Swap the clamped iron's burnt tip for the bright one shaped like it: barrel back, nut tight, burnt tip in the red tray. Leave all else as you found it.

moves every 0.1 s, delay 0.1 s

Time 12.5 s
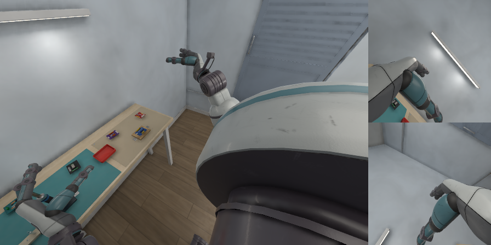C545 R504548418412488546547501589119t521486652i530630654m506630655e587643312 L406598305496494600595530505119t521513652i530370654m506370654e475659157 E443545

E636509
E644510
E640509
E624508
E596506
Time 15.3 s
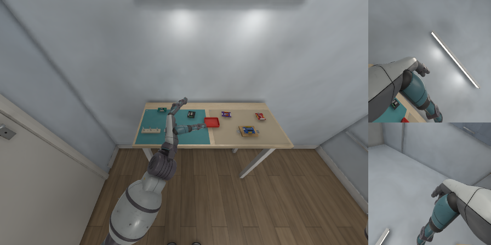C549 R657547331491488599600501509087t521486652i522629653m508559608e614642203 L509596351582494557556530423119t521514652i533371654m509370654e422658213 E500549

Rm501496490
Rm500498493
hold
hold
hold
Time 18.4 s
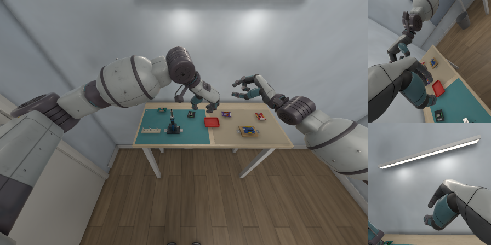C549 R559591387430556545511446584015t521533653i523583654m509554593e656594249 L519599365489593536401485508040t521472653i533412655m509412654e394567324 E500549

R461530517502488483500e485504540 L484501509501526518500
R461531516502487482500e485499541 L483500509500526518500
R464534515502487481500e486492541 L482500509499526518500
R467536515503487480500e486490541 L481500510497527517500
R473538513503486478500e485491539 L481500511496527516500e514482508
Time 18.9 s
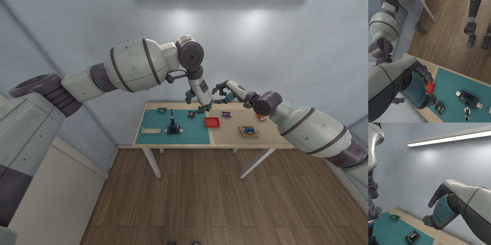C549 R540610395443576533474446580016t521532653i523583654m509554593e648593271 L509599370478587545427455552040t521472653i533412655m509412654e401556329 E500549

R480538512503486477500e485492535 L479501512494527515500e513480508
R492534508503486477500 L479499513493527514500e513482507
R503532503502487477500 L478500512491527513500e513488506
R507519501502492484500 L478500512489527511500e512485505
R503506500501497493500 L478500512487527509500e511470505
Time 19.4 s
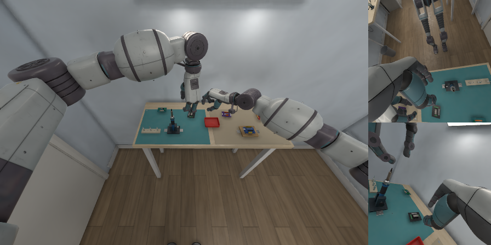C549 R535629399471592526436461566016t521532653i523583654m509554593e643588283 L498599376480588544476452585040t521472653i533412655m509412654e407547332 E500549

L478501511485527507500e511460504
L478502511484526505500e512459503
L480504511482525502500e514464502
R500501500 L481507509480524499500e515472502
L482509509479523496500e515482502
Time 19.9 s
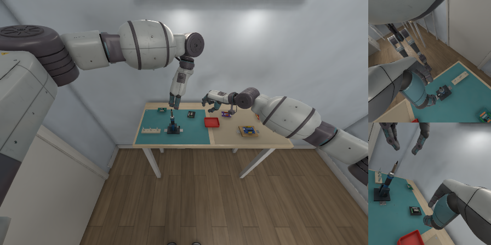C549 R536630399474593526434463565016t521532653i523583654m509554593e643588284 L486601381491597523525480595040t521472653i533412655m509412654e413528334 E500549

L483510508479522495500e515494503
L489507505486515496500e511500503
L496504501
hold
hold
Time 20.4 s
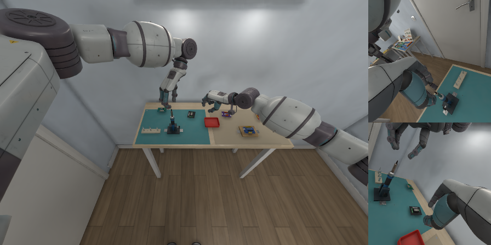C549 R536630399474593526434463565016t521532653i523583654m509554593e643588284 L481604383501600499549500587040t521472653i533412655m509412654e417526335 E500549

hold
hold
hold
hold
L500513499
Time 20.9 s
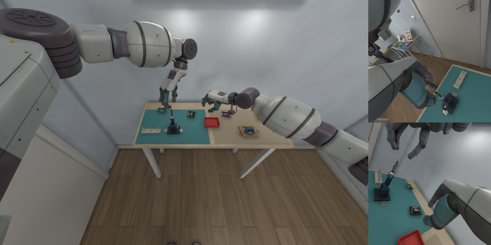C549 R536630399474593526434463565016t521532653i523583654m509554593e643588284 L481604383500600500549500587040t521472653i533412655m509412654e417526335 E500549

L500527499
L500533499e504516503
L500531500e504513502
L500530500e504515502
L500531499e504517502
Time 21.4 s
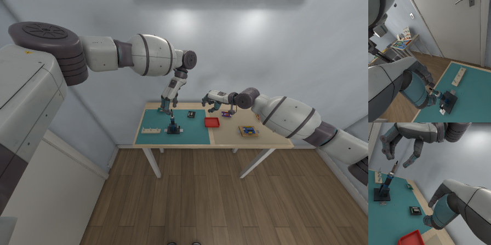C549 R536630399474593526434463565016t521532653i523583654m509554593e643588284 L481618383500600500549500587040t521472653i533412655m509412654e419535336 E500549

L500528499e504515502
L500523500
L500518500
L500514500
hold
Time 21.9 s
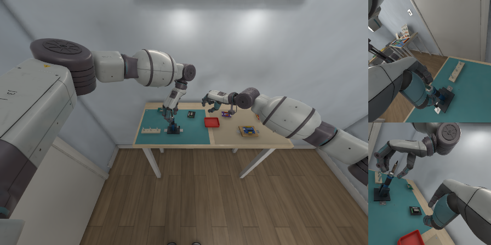C549 R536630399474593526434463565016t521532653i523583654m509554593e643588284 L481631383500600500549500587040t521472653i533412655m509412654e420541336 E500549

L500503499
hold
L500500500
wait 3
Lt500497500i500505500m500503500
L501500499t500496500i500506500m500505500
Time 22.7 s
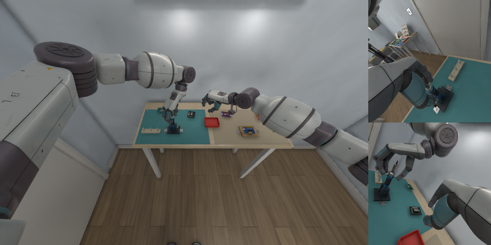C549 R536630399474593526434463565016t521532653i523583654m509554593e643588284 L481632383500600500549500587040t521472653i533412655m509412654e420542336 E500549

Li500506500m500505500
Lt500497501m500504500
Lt500497501
Lt500498500i500501500
Lt500498500i500503500m500501500
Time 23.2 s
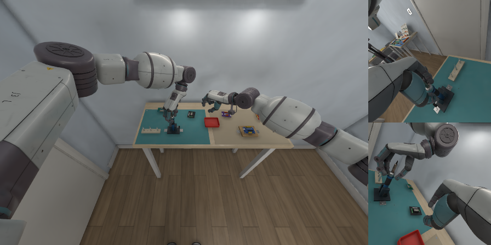C549 R536630399474593526434463565016t521532653i523583654m509554593e643588284 L481632382500600500549500587028t522467654i533419655m509419654e420542336 E500549

Lt500496500i500506500m500505500
Lt500494500i500506500
Lt500494500i500507500m500505500
Lt500494500i500501499m500505500
Lt500500499m500505500
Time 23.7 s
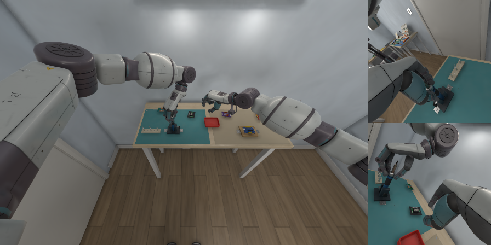C549 R536630399474593526434463565016t521532653i523583654m509554593e643588284 L481632382500600500549500587017t522462654i534425656m509424655e420542337 E500549

Lt500495498i499506498m500501499
Lt501488497i499509499m500503498
L500500501500497500500t501485496i499510498m500505497
L500500500500477500500e493505499
L500501500500456500500
